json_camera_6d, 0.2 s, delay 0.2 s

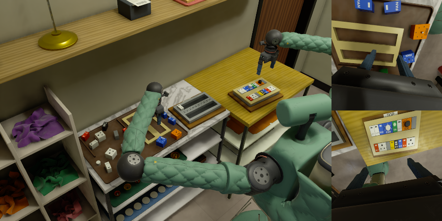R 595 -245 1813, 0 75 66, 81 -39 44, 110. L -56 48 1722, 1 74 67, 53 57 -63, 59. Base. Camera 2130, 0 -75 -67
{"right": {"position": [0.595, -0.245, 1.813], "rotation": [-0.584, -0.538, 0.608, 0.812, -0.388, 0.437], "gripper": 0.110}, "left": {"position": [-0.056, 0.048, 1.722], "rotation": [0.846, -0.363, 0.390, 0.533, 0.566, -0.629], "gripper": 0.059}, "base": [0.000, 0.000, 0.000]}

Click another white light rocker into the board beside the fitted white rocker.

{"right": {"position": [0.594, -0.245, 1.812], "rotation": [-0.584, -0.538, 0.608, 0.812, -0.388, 0.436], "gripper": 0.110}, "left": {"position": [-0.133, 0.106, 1.658], "rotation": [0.862, -0.340, 0.374, 0.506, 0.577, -0.641], "gripper": 0.059}, "base": [0.000, 0.000, 0.000]}
